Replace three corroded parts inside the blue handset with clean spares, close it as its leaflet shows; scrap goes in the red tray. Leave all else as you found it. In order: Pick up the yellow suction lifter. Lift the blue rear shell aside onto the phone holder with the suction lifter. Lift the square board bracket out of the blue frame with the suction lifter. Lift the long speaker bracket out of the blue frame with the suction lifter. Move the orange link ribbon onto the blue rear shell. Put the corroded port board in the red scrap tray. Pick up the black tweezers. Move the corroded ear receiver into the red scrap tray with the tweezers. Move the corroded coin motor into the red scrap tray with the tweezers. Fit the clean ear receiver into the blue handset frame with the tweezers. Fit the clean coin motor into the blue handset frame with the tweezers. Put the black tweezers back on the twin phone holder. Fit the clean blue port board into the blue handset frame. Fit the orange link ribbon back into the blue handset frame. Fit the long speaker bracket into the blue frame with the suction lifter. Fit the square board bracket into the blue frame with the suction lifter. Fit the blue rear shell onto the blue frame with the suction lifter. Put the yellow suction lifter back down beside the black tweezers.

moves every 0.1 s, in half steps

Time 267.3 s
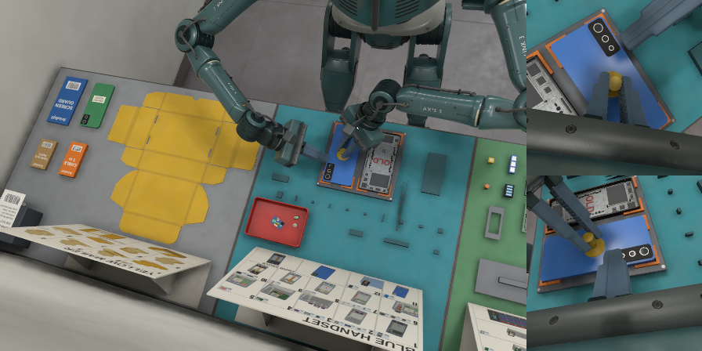C567 R482784362579557477471500404000e402744441 L493787368450583475453498588014e589727356

R510510463 L503536503
R508514468 L503534503505500496500
R504524479 L504526500516500502500
R500530491 L504518498527500507500
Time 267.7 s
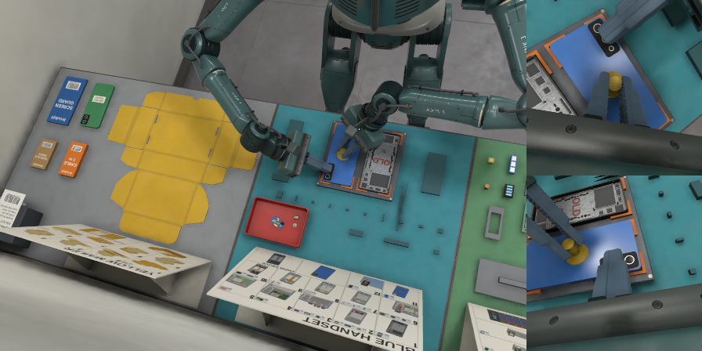C567 R484787357579557476471500404000e405747436 L493787368447582479454493588014e591727356

R499522498 L504514498535500511500
L505514496535500511500
L505514496534500513500
L504512494533498514500
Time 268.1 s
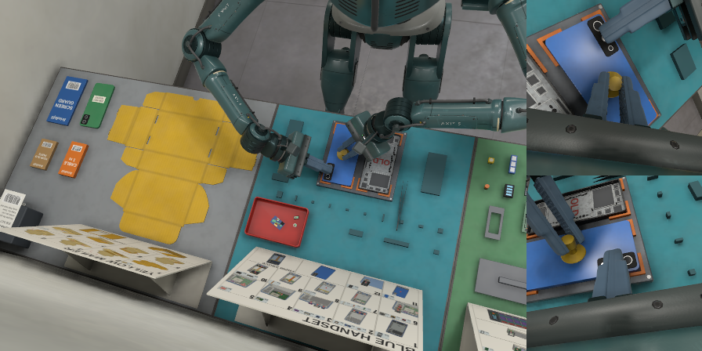C567 R484787356579556476471500404000e406748436 L493787367439579498457468584014e598726358

L505512496521498508500e512496503
hold
L502512499
L502508499
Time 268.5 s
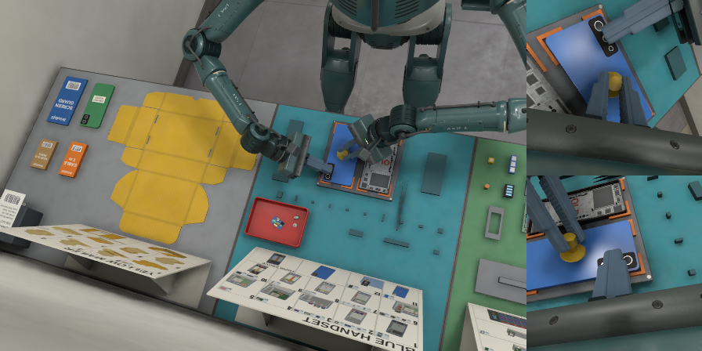C567 R484787356579556476471500404000e406748436 L493786367436577502457462582014e601725358

L502492499
L501474497
L499474498
hold
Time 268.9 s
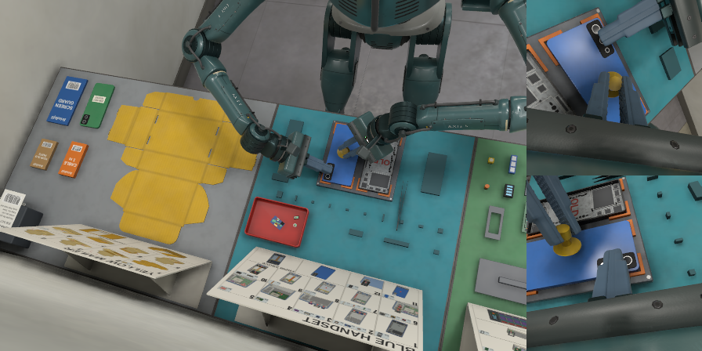C567 R484787356579556476471500404000e406748436 L493783367437578503456462582014e601723358

hold
L499500498
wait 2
L498500496
L497500497
hold
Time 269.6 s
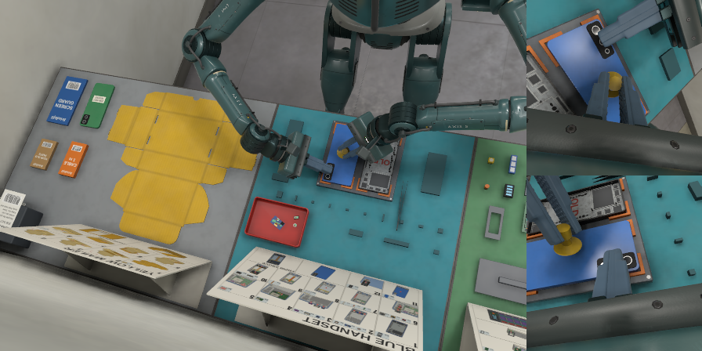C567 R484787356579556476471500404000e406748436 L493783366437578503457462582014e600723358

hold
hold
R499500503503500503540 L502496495
R496484506504500505500 L503490492
R481472537503500507500 L506486489
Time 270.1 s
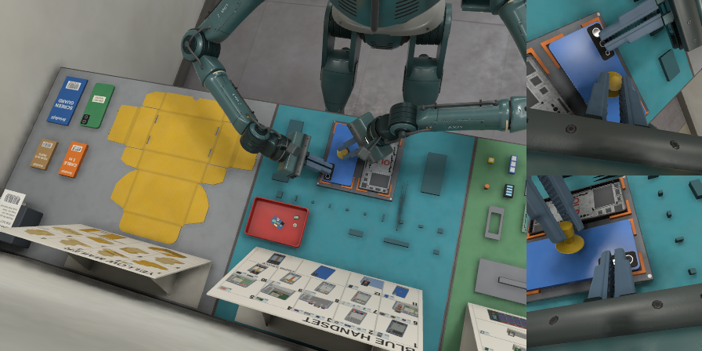C567 R484786357579557477471501404008e405747436 L493782365437578503456462582014e601722357

R464468571502500510500 L507486486499500498500
R457472585502500510500 L508488474497496497500
R460476577502498510500 L511492460494494496500
R468480565503498507500 L518496442493492494500
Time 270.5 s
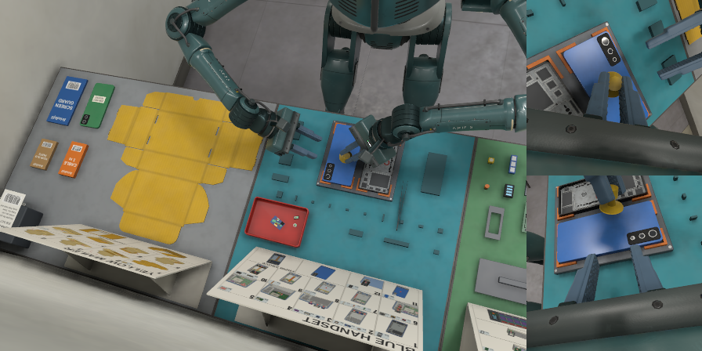C567 R476780372574563477471500404040e397737448 L495779360439579500454465582014e602720357

R473484553502500505500 L522498427490488493500
R479488540502500505500 L524500411487484490500e504482498
R483490531 L527502398486482489500e498478496
R486492528502498504500 L529504393484482489500
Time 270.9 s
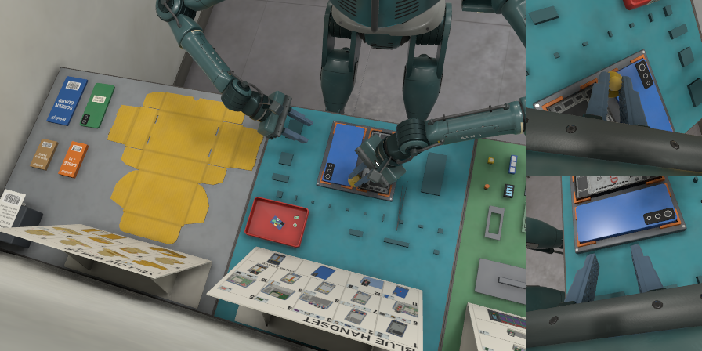C567 R471777381572566478471500404040e393730457 L500779343444582487444474579014e603716357

R487492525 L531506392484482489500
R487492525502500504500 L531506392484482489500
R485492526 L528504391484482488500
R486494528501500502500 L528506396484482489500e480494494
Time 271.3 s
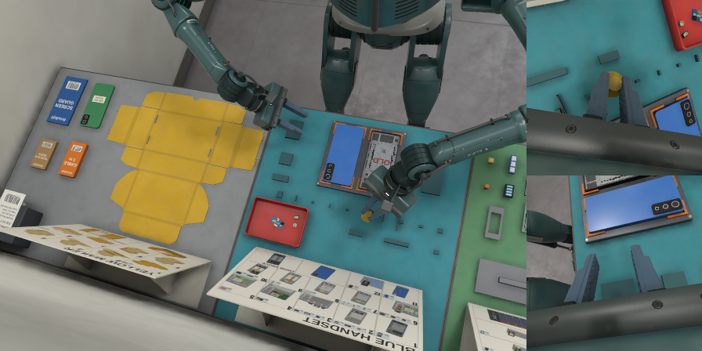C567 R468776387570568479471501404040e392724462 L506780320453584472433488573014e601715356

R487494525502500504500 L525510408487484490500e477496493
R487492525 L519520430490488491500e481506496
R487492525502500504500 L514532452491492495500e483514497
R487492525 L507540477495496498500
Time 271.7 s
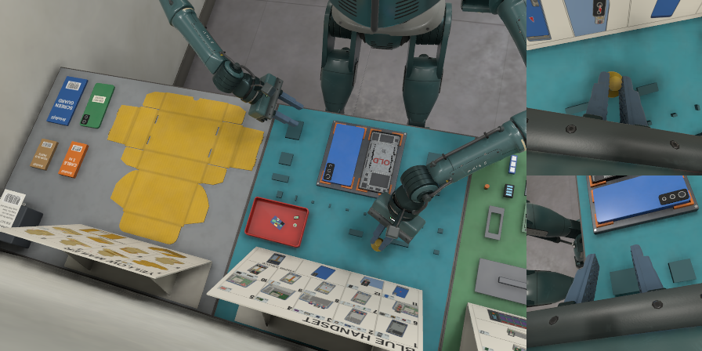C567 R466774392569570479471501404040e391718467 L510784305461584461426497568014e597716355

R490494522501498502500 L503544492
R491496515 L498540501
R495498509501500502500 L498530501
L501516502
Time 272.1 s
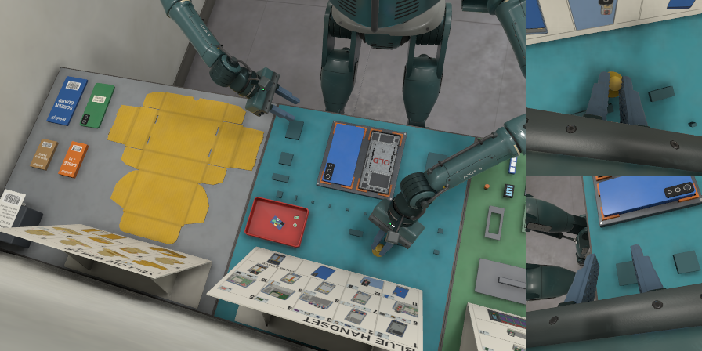C567 R464773395568571480471501404040e391715470 L510792304462583460426498567014e595720356

hold
hold
L500502500502500499526
hold
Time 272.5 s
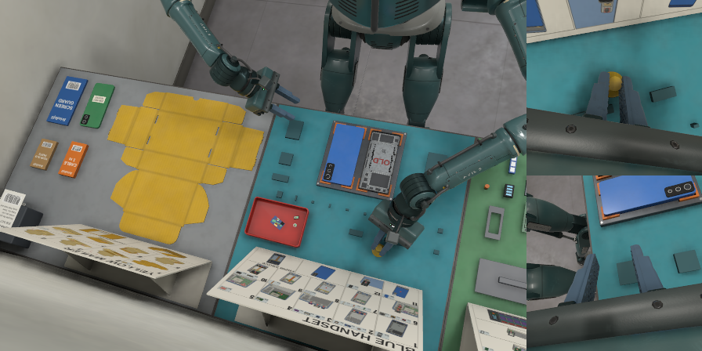C567 R464773396568571480471501404040e391715470 L510792304461583460426498567015e595720356

hold
hold
hold
hold
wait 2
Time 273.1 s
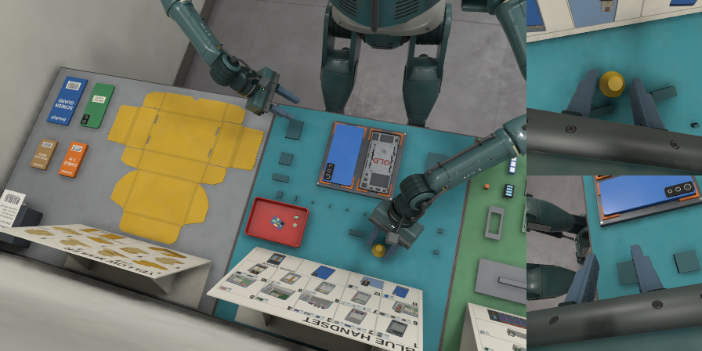C567 R464773395568571480471501404040e391715470 L510793304462584461426497567040e595720356

L500494500
L500482500
L502460505
L506438513
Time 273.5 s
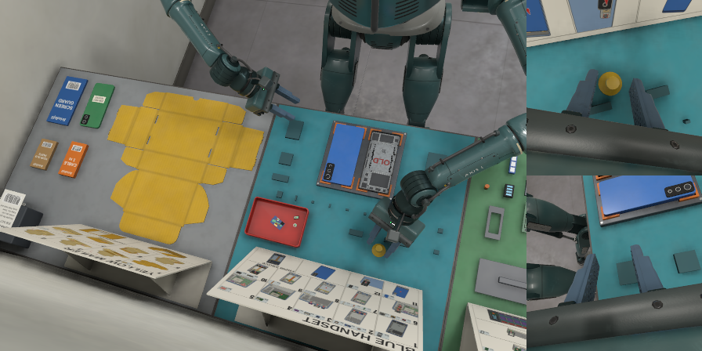C567 R464773395568571480471501404040e391715470 L510787304462584461426498567040e596719355

L512432532501500497500
L522438554502500495500e538458507
L527450571502500495500e544458511
L531456578502500495500
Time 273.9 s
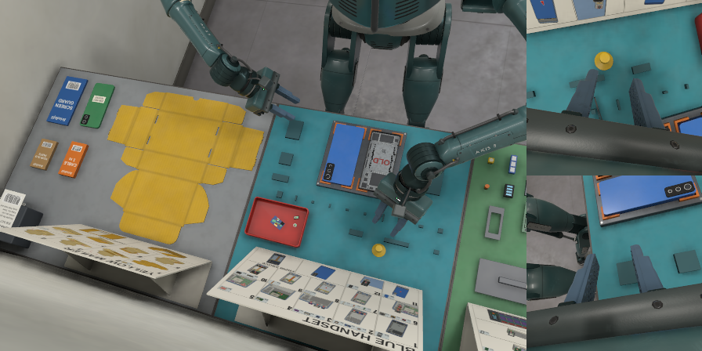C567 R464773396568571480471501404040e391715470 L515775316464585461426499567040e604710357

L530460583504500494500
L530456583504500494500
L525468566504500494500
L513484534
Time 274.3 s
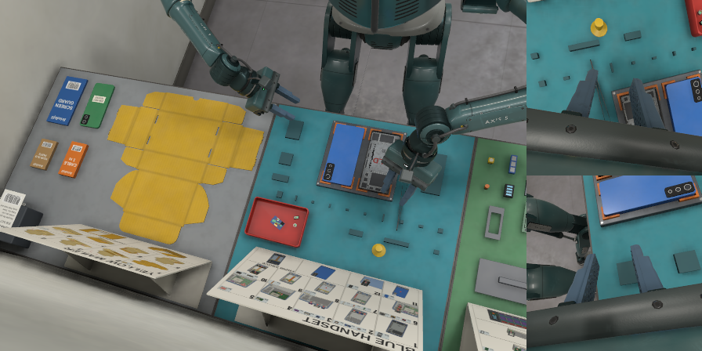C567 R464773396568571480471501404040e391715470 L521767331467587463426501567040e612706360

hold
hold
hold
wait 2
L501502502
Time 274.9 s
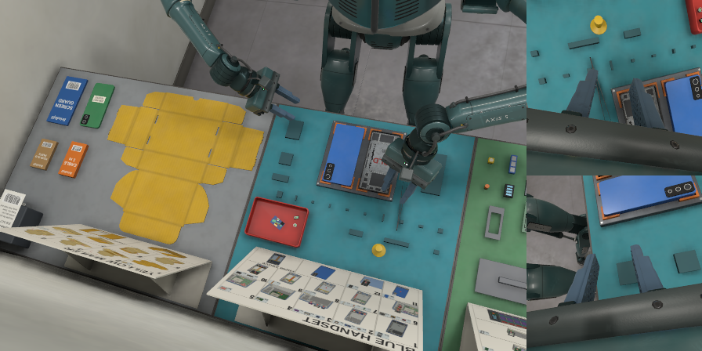C567 R464773396568571480471501404040e391715470 L521767331468587463426501567040e612705360

hold
L501500502
hold
hold
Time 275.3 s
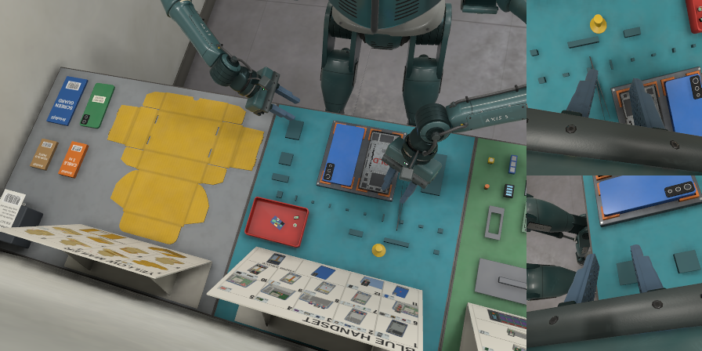C567 R464773396568571480471501404040e391715470 L521767331468587463426501567040e612705360

hold
hold
hold
hold
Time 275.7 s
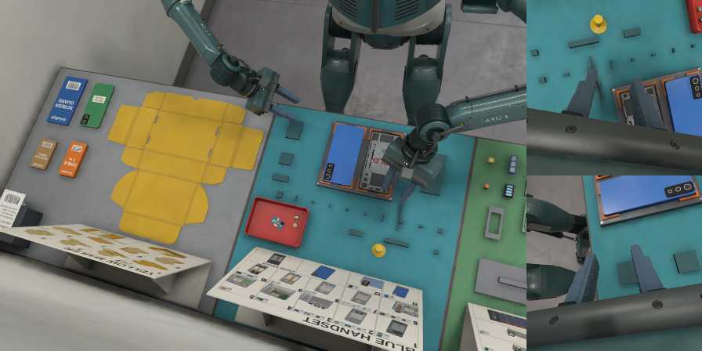C567 R464773396568571480471501404040e391715470 L521767331468587463426501567040e612705360

done
